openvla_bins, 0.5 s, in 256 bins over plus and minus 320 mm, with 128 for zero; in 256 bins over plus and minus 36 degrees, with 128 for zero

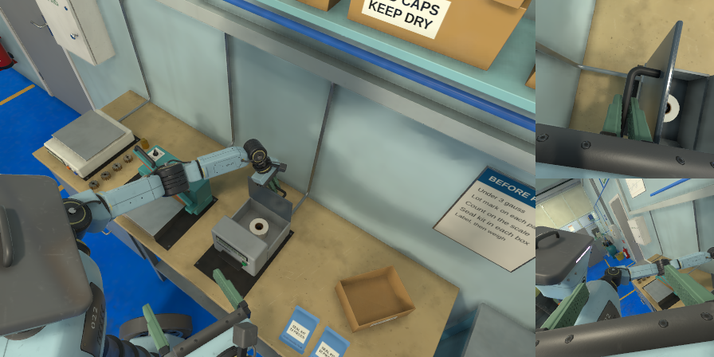R -131 186 551, -58 -59 56, 80 -31 51, 110. L 32 38 1343, 37 64 68, -59 72 -36, 10. Camera 2078, 3 -59 -81

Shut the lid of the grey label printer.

128 128 128 128 128 128 255 113 144 116 117 121 132 0
